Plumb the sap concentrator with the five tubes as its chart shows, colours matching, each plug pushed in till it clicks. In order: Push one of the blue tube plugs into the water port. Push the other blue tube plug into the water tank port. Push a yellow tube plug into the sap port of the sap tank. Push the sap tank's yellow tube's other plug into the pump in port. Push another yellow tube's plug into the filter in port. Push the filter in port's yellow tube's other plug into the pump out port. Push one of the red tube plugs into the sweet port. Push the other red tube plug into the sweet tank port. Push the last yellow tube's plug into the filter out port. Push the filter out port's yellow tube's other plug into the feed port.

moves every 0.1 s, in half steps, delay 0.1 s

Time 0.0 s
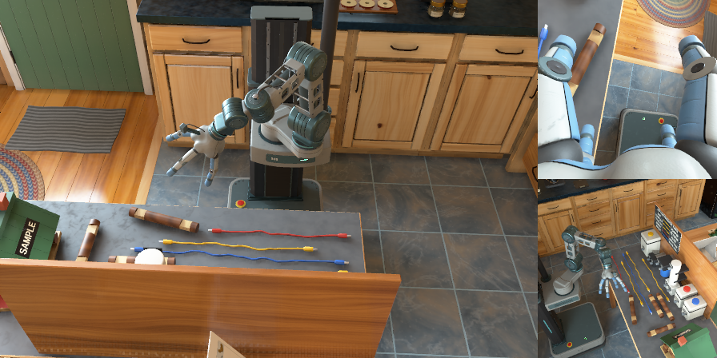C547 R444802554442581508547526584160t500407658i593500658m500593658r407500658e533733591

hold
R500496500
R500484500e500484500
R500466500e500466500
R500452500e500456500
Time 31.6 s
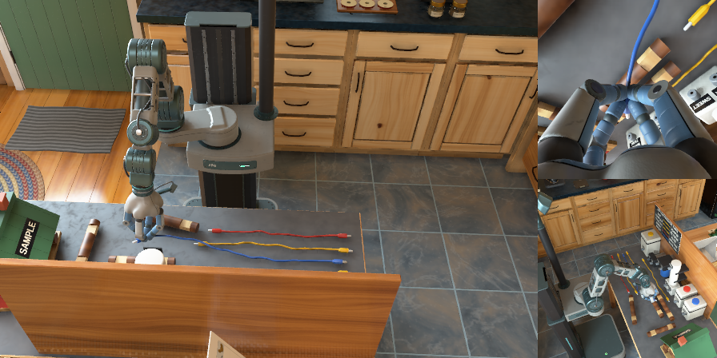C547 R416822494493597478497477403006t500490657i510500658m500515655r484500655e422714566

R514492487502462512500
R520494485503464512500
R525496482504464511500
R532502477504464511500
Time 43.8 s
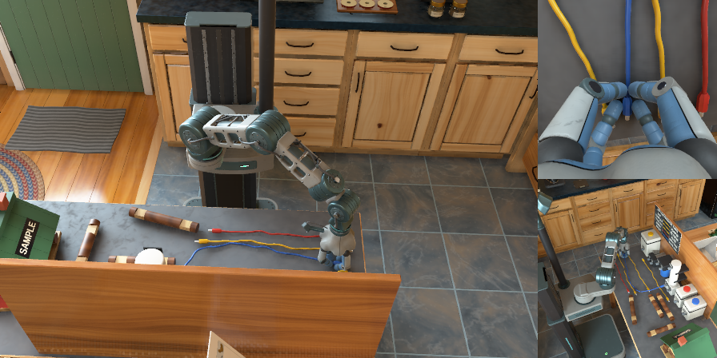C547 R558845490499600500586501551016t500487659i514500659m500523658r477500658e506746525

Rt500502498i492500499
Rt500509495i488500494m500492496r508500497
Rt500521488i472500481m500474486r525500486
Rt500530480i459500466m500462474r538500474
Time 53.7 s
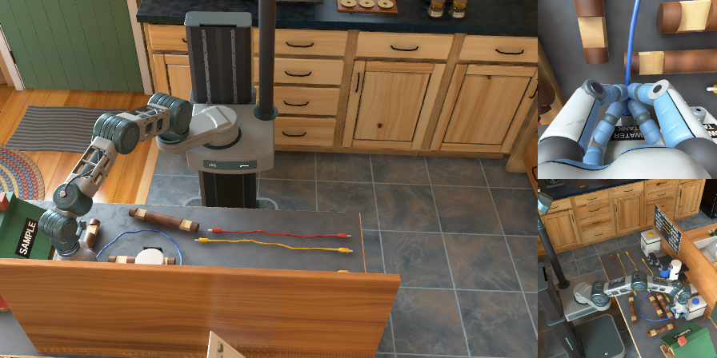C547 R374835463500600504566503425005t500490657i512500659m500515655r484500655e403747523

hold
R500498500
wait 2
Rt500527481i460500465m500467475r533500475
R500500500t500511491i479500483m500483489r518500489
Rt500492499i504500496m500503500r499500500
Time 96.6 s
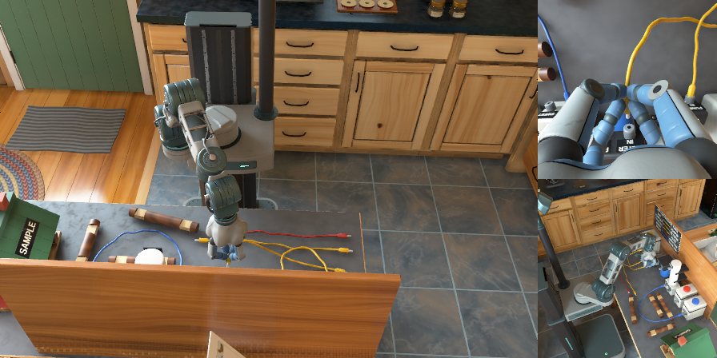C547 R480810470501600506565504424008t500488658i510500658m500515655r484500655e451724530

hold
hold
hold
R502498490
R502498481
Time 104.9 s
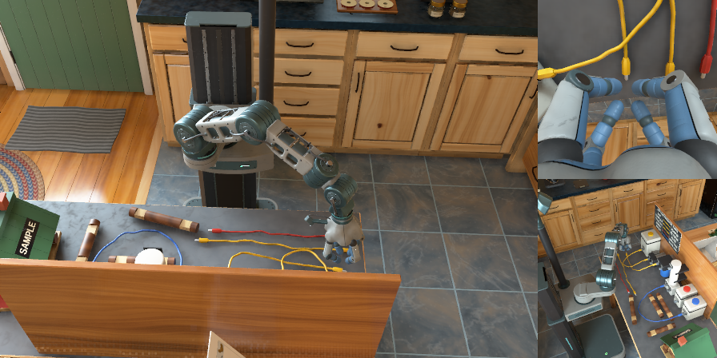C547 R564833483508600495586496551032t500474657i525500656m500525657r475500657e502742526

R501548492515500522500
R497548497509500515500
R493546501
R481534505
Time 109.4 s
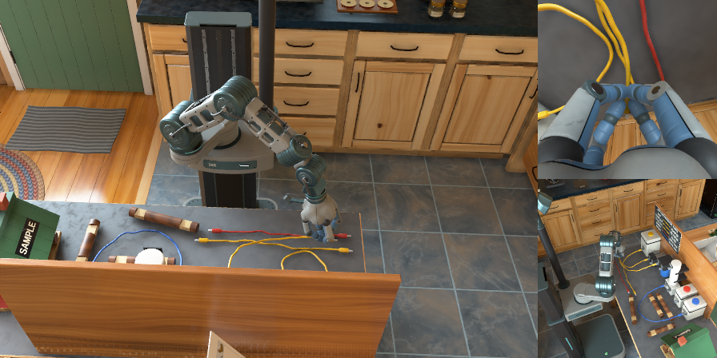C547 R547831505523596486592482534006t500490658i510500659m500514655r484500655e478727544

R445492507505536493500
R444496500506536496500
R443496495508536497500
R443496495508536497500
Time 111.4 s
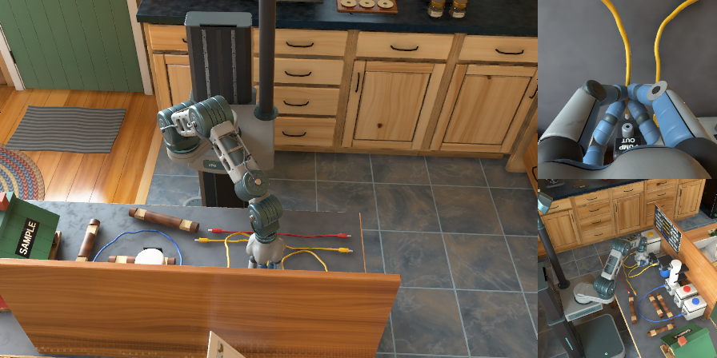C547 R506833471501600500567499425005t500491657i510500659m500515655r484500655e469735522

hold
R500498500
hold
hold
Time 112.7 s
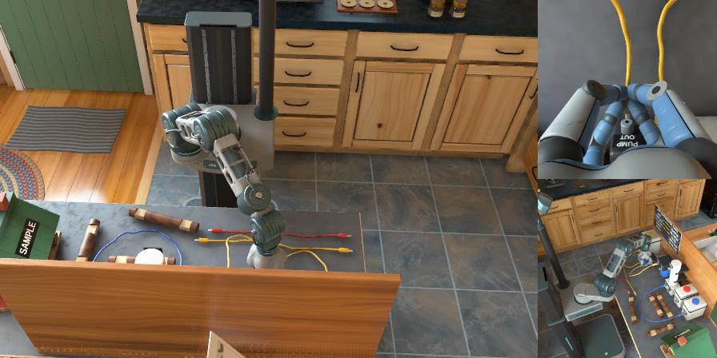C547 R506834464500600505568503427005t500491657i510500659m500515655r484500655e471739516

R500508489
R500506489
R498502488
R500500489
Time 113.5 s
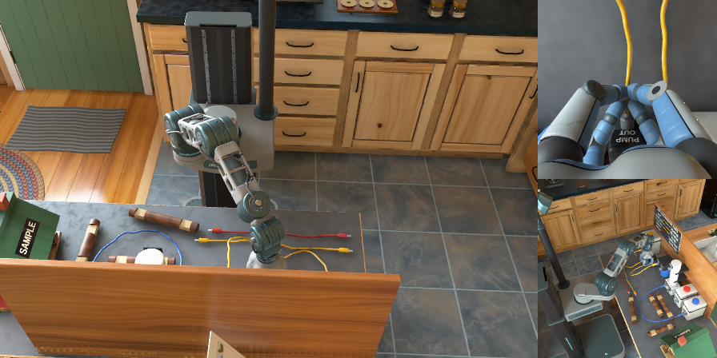C547 R506835461500600505568504427005t500491657i511500659m500515655r484500655e472741514

R500498491
R499498487
R499498482
R501496483
R500496480
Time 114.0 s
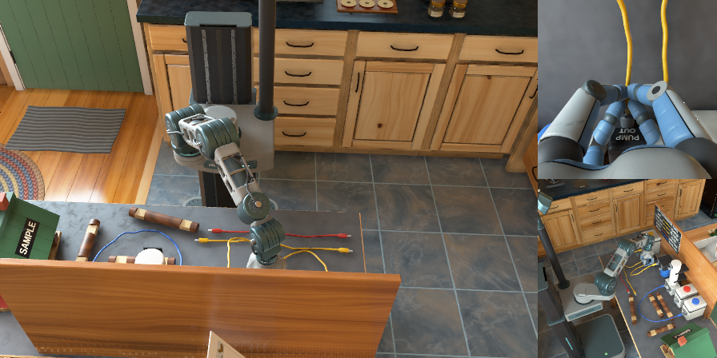C547 R506835460500600506568505427005t500491657i511500659m500515655r484500655e473742513

R501494478
R501494477
R500492480
R500490480
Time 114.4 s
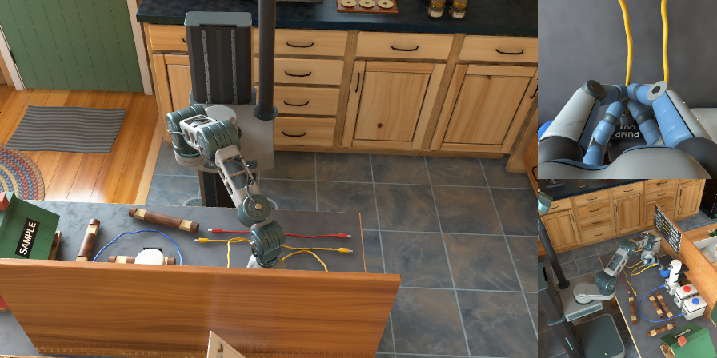C547 R506835459499600507568505427005t500491657i510500659m500515655r484500655e473743511

R501490478
R501492478
R500494480
R502496486
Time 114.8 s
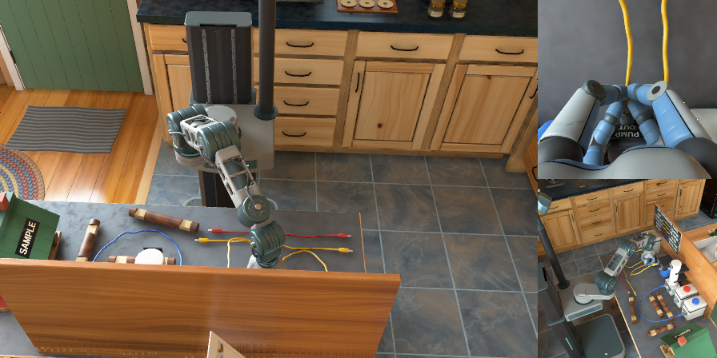C547 R506835458500600507568505427005t500491657i510500659m500515655r484500655e473743511

R501498492e496502505
R502498496
R500498500
hold
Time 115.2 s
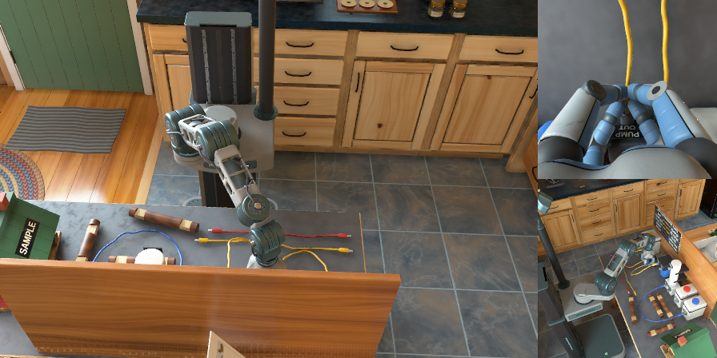C547 R506835459500600505568504427005t500491657i510500659m500515655r484500655e472743512

hold
Rt500530478i457500462r537500471
R500500500t500520485i468500473m500473481r528500481
Rt500500495i493500490m500493495r509500495
Rt500486500i512500498m500509502r493500502
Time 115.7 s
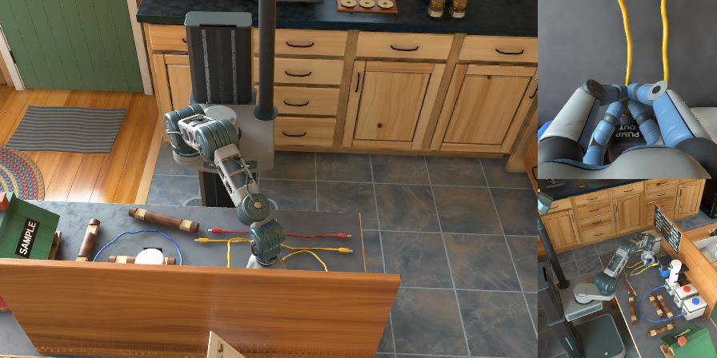C547 R506835459500600505568504427006t500490656i510500657m500515655r483500655e472743513

Rt500483502i517500500m500511502r490500502
Rt500487503i514500502m500512503r490500502
Rm500507502r492500502
Rm500505501r498500500
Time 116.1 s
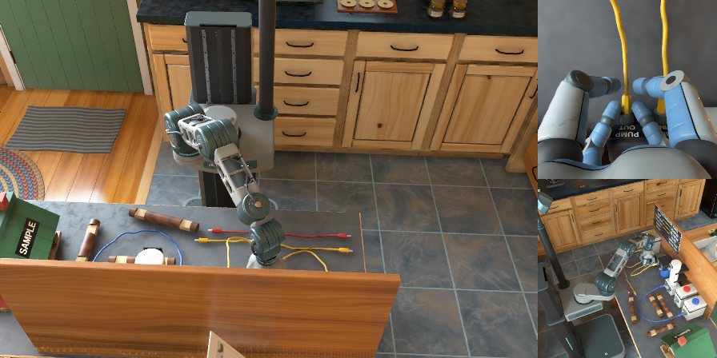C547 R506835459500600505568503427031t500474657i525500657m500524657r473500657e472743513

Rr501500500
hold
Rm500503501
Rm500503501
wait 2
R498486504t500495500i505500500m500509501r495500500
R500468511m500510501
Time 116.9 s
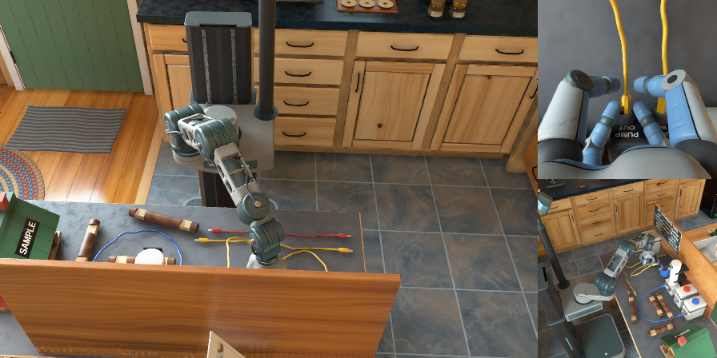C547 R506834459500600504568503427036t500473658i527500657m500528658r473500657e472742514

R493448525500506500500m500505500
R487434536496514498500m500499499
R475434542495522496500m500497499
R468442545493530495500
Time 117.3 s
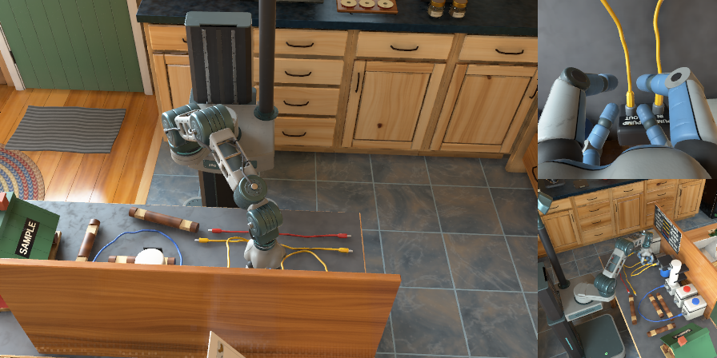C547 R504822465502600502561500421044t500469657i530500657m500532658r469500657e466732522

R463450545492534494500
R463450545492536494500m500499500
R461454544492536494500
R461462544493536495500
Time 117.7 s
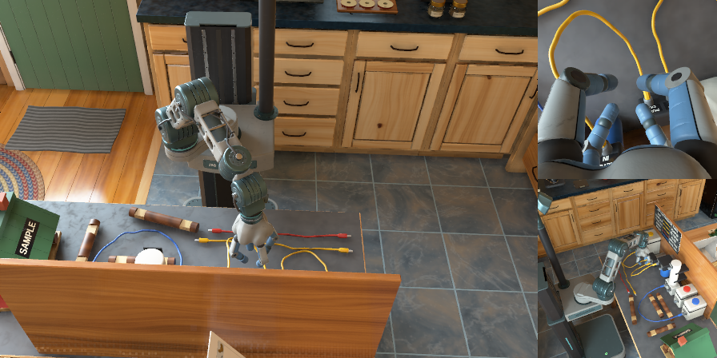C547 R496811475506600493538492408042t500469657i530500657m500531657r469500657e456721536

R460472546494536493500
R460480548494536493500
R456492551497536492500
R454502552499536493500
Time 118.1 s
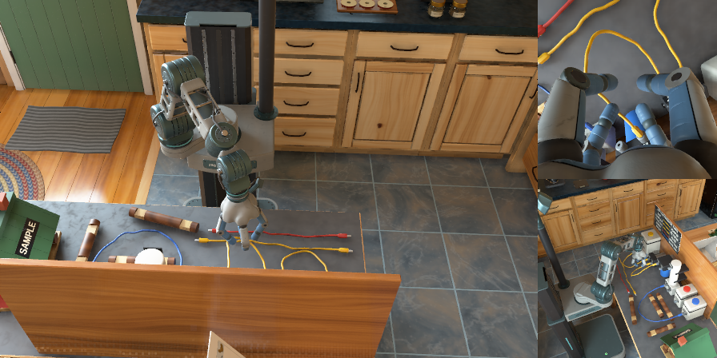C547 R487807485509599487512486402042t500469657i530500657m500531657r469500657e446715549

R454512552499536493500
R453520554499536493500
R452526556500536491500
R452528556500536491500
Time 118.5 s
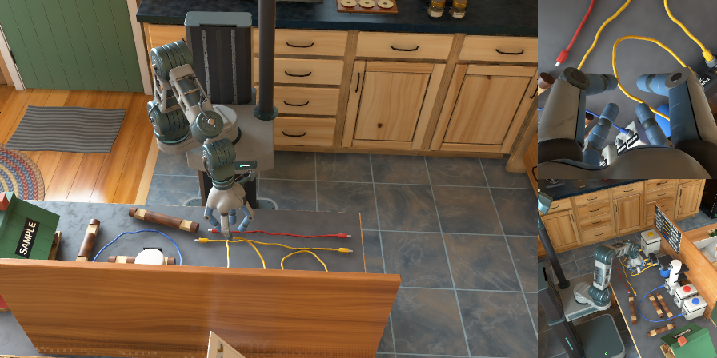C547 R477811496510598483485485402042t500469657i530500657m500531657r469500657e438712561

R452528556501536492500
R452528556501536492500
R452530556501536492500
R452530556500536491500
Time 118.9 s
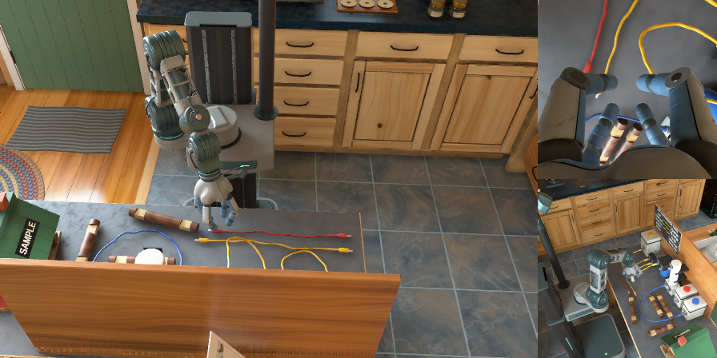C547 R467817508511597480459486410042t500469657i530500657m500531657r469500657e432710570

R452528556500536491500
R452528556500536491500e480502552
R453528554500534491500e486506553
R458526552501530492500e493506547
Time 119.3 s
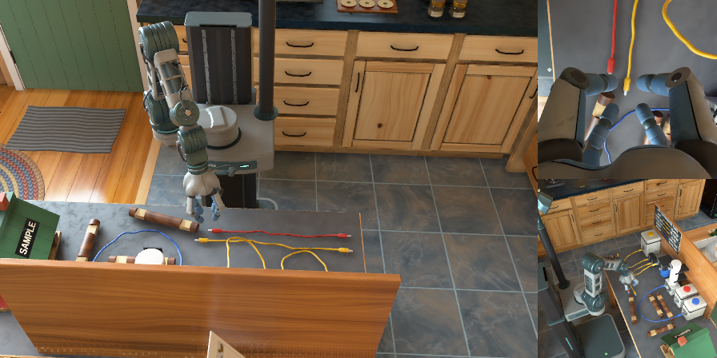C547 R457823519512596476436489424042t500469657i530500657m500531657r469500657e428710581

R469520537501524494500e496504535
R481512524502516496500e499502523
R491506511501508498500
R497502503
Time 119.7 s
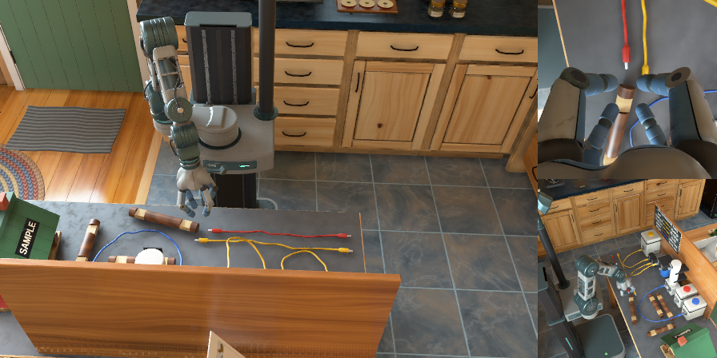C547 R453826525512596475426492433042t500469657i530500657m500531657r469500657e427710586

hold
hold
hold
R511506496504500502500t500503499i496500499m500496499r505500499
R522514490509500504500t500511496i484500494m500483494r517500494
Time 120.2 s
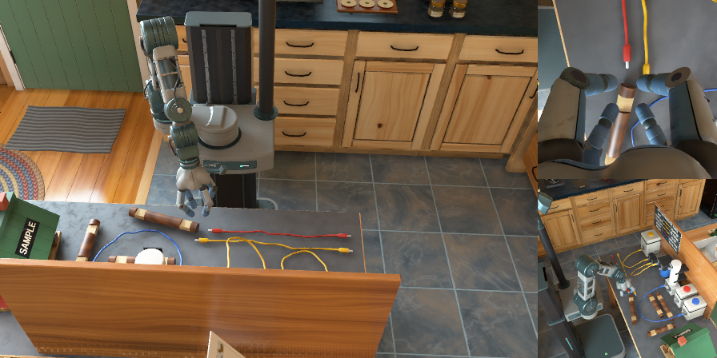C547 R453827525512596475426492433042t500469657i530500657m500531657r469500657e428711585

R538526484517500507500t500505499i494500498m500493498r507500498
R550534480522500510500t500511495i483500492m500483492r517500492
R556540476526500511500t500496502i507500503m500507503r493500503
R553542477526500511500r491500504
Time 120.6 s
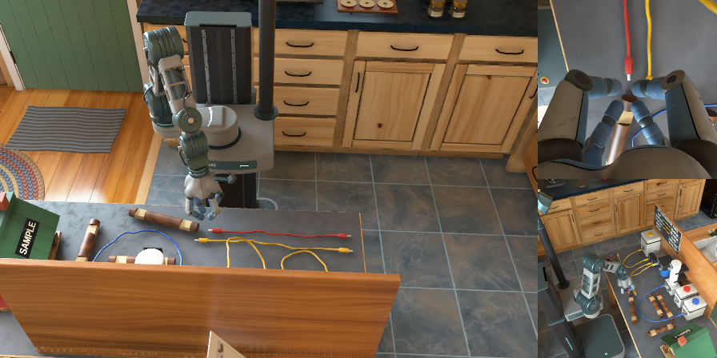C547 R462834521505599491426498432018t500480654i517500652m500516652r484500653e436715569

R542546483518500508500i511500505
R528546490509500504500
R514540497504500502500
R507530499
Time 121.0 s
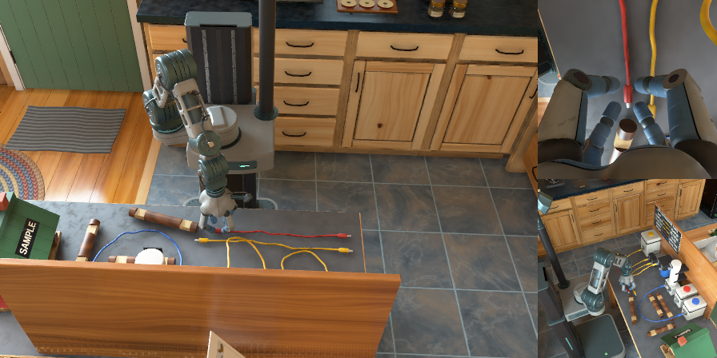C547 R469843519501600500426501432035t500473657i527500657m500527657r473500657e444721556

R503516499
hold
hold
Rt500504500i496500500m500496500r505500500
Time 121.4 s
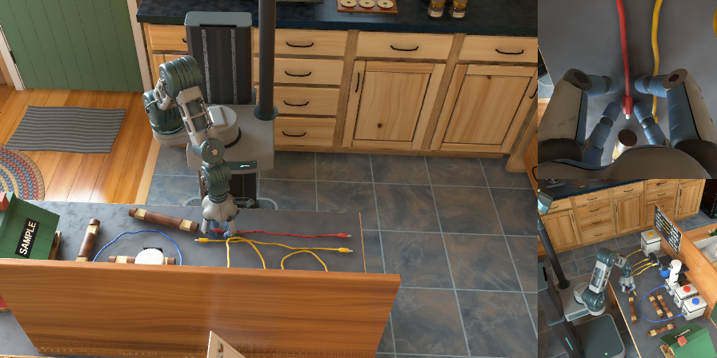C547 R469845519501600500426501432035t500473657i527500657m500527657r473500657e445722555

hold
Rt500504500i496500500m500496500r505500500
Rt500504500i496500500m500496500r505500500
Rt500504500i496500500m500496500r505500500
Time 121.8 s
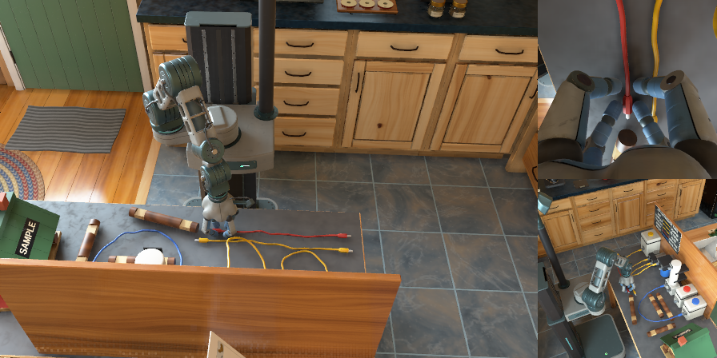C547 R469845519501600500426501432027t500477657i523500657m500523657r478500657e445722555

Rt500504500i496500500m500496500r505500500
Rt500504500i496500500m500501500r499500500
Rt500504500i496500500r499500499
R500502500t500504500i496500500r499500499
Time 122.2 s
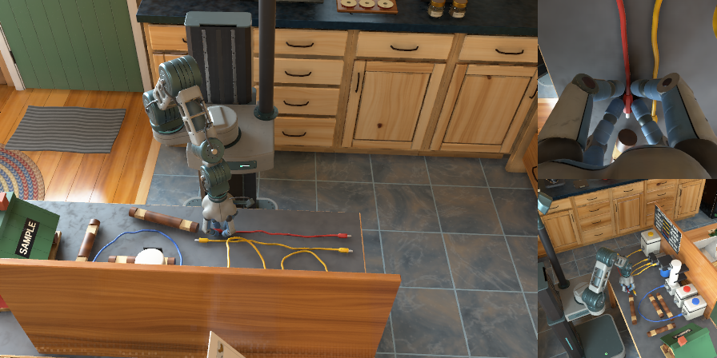C547 R469845519501600500426501432020t500483657i519500657m500522658r480500658e445722555

Rt500504501i496500501
Rt500504500i496500500
Rt500505500i495500500
Rt500506500i494500500
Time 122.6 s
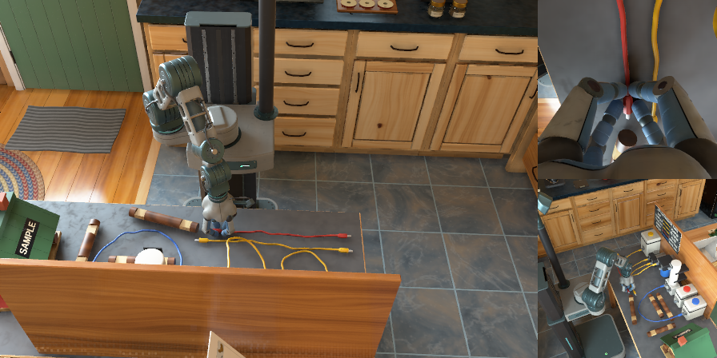C547 R469845519501600500426501432017t500487658i515500658m500523658r479500657e445722555

Rt500506499i494500499
Rt500502499i492500499
Rt500505498i495500498m500499500r501500500
Rt500516491i478500487m500482491r517500491
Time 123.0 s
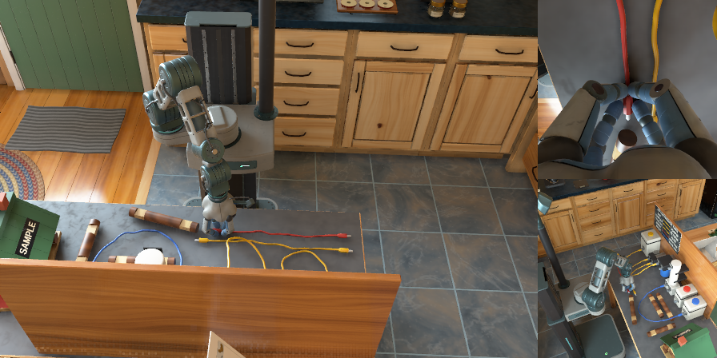C547 R469845519501600500426501432016t500488659i513500660m500523658r479500657e445722555

Rt500526483i463500473m500466479r533500479
R500498500t500533475i454500460m500459469r541500469
R500488500t500531477i457500463m500466475r535500474
R500476500t500531477i457500462m500465474r536500473
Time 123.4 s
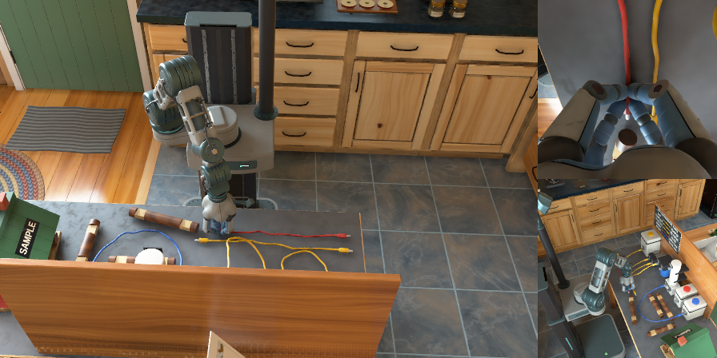C547 R469845519501600500426501432007t500490658i511500659m500516655r485500655e444722555

R500468500t500532477i456500462m500464473r536500472
R500468500t500532476i456500461m500464472r537500471
R500480500
hold
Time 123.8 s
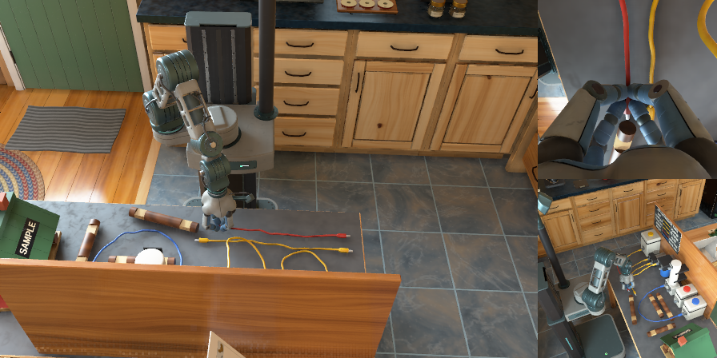C547 R469838519501600500426501432007t500490658i511500658m500516655r485500655e442719558

hold
R497492497496496498500
R492482494492490499500
R485470489486484496500
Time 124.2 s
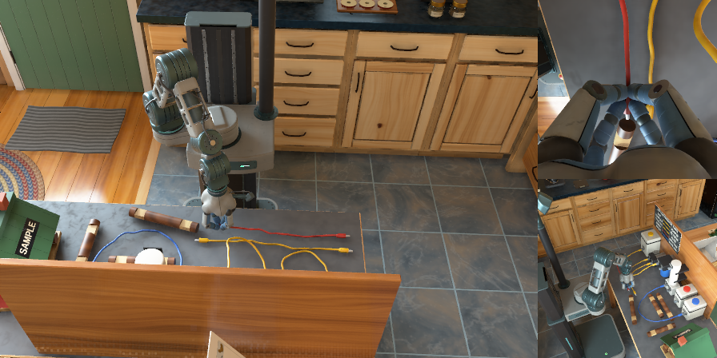C547 R469837518502600498428500431007t500490658i511500658m500516655r485500655e441718560

R481462483481478494500
R476462479479472493500
R472466475481468494500
R468476469486466498500
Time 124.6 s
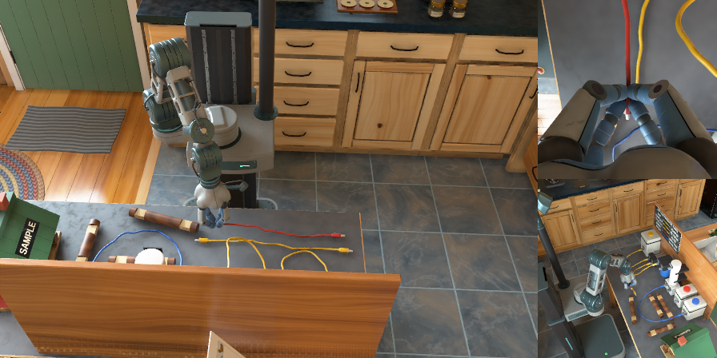C547 R465830514507599486441493420007t500490658i511500658m500516655r485500655e434714569

R465486465488464502500
R464496463492464503500
R462500462494464504500
R461502459493462506500
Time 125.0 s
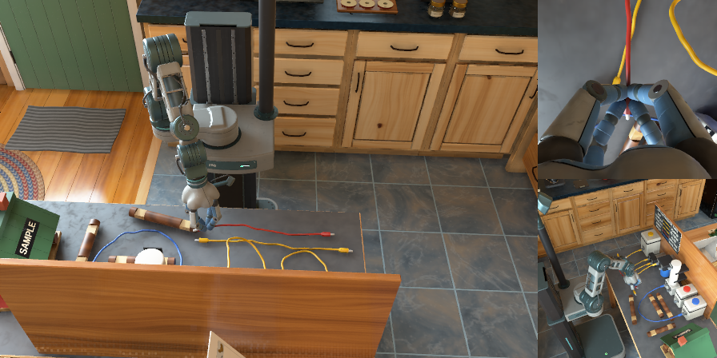C547 R456827506511597481467485407007t500490658i511500658m500516655r485500655e431714567

R463502460493462506500
R462502462493464506500e486512481
R462502462493464506500e486516483
R460502461493462506500
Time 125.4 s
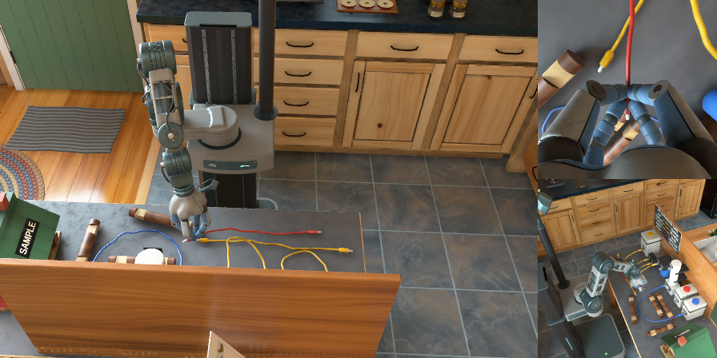C547 R449828498513597480491481402007t500490658i511500658m500516655r485500655e428716563

R460502461493462506500
R462502462496462505500
R462500462496462505500
R463502460493462506500
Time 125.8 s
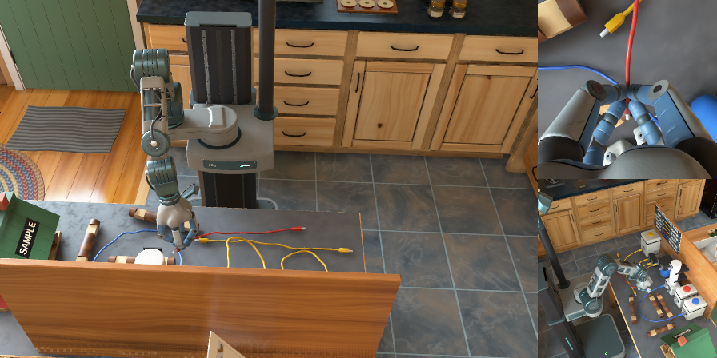C547 R440828489515597480522477405007t500490658i510500658m500516655r485500655e424719558

R461502459493464506500
R462502462493464506500
R462502462496464505500
R468506462501466503500i458500462
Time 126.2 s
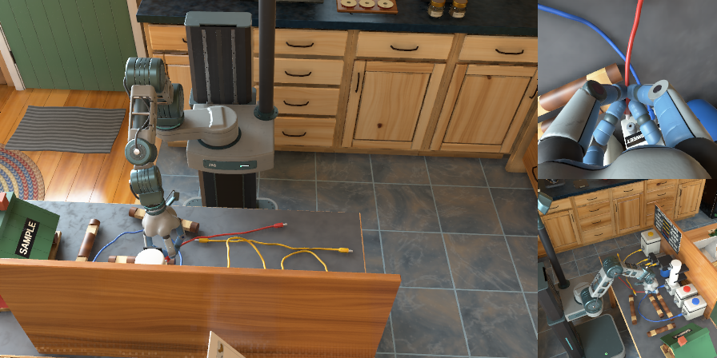C547 R433828482517597480545474414007t500490658i510500658m500516655r485500655e420723551

R475510463507470503500
R486514468514476502500
R493516471521484502500
R498518475523488501500
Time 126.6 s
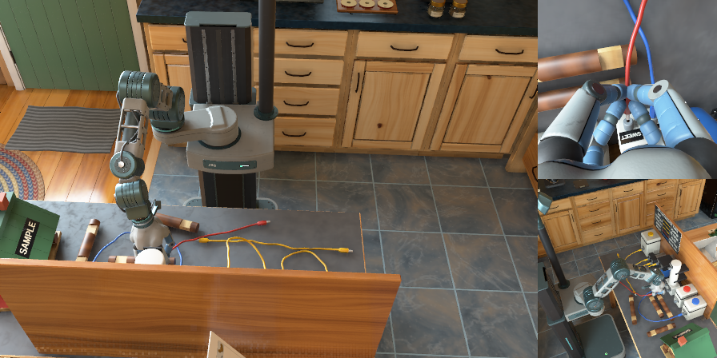C547 R428830475518598491562481424007t500490658i510500658m500516655r485500655e418729539

R501518478523488501500
R501516483519490502500
R501512487513494501500
R501506494506498501500i458500463
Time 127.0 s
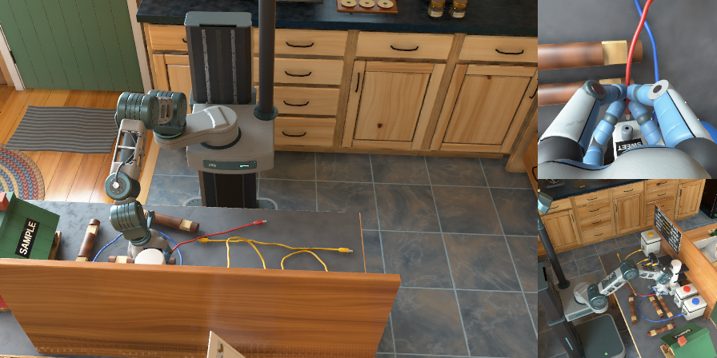C547 R428834471518598507568493427007t500490658i510500657m500516655r485500655e419736528

hold
hold
hold
R498496490502500501500
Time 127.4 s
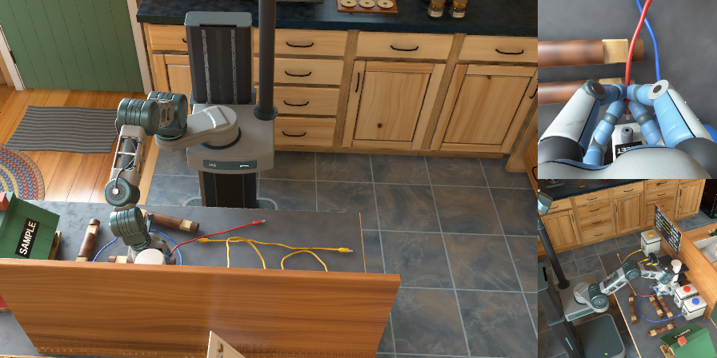C547 R428834471518598509568495427007t500490658i509500657m500516655r485500655e419736527

R497494481504502502500
R498498475
R499502478
R500504480
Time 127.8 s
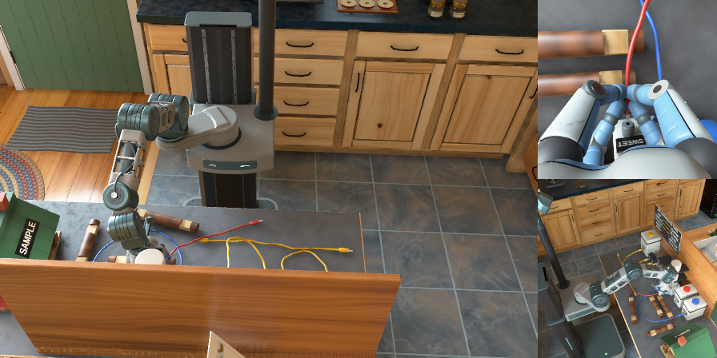C547 R428834467517598511568496426007t500490658i509500657m500516655r485500655e419739524

R502508486
R501508487
R500506489
R500504489496500500500
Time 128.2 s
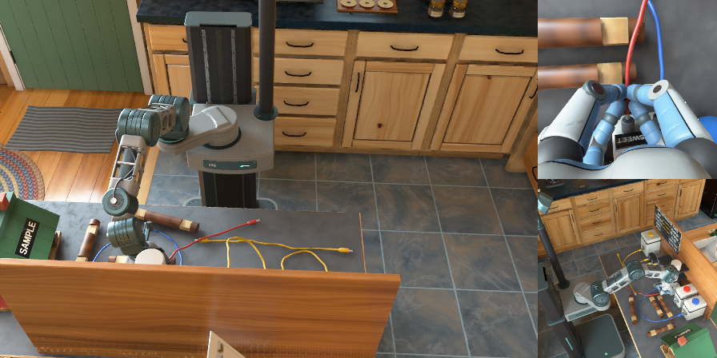C547 R428835464517598511568496426007t500489658i509500657m500516655r485500655e420741521

R500502489491502500500e496506509
Re497504507
hold
hold
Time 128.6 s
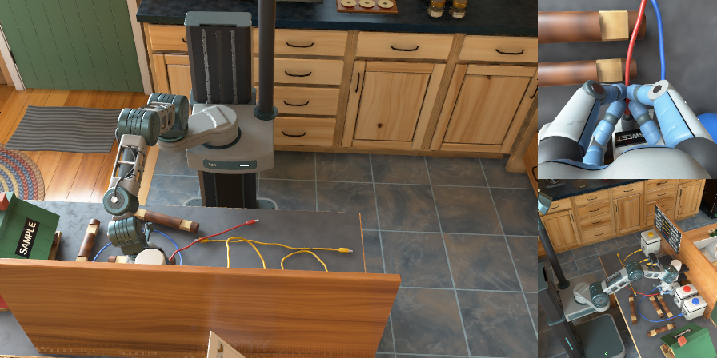C547 R428836463517598508567494426007t500489658i509500657m500516655r485500655e419741522

hold
hold
hold
R500500496
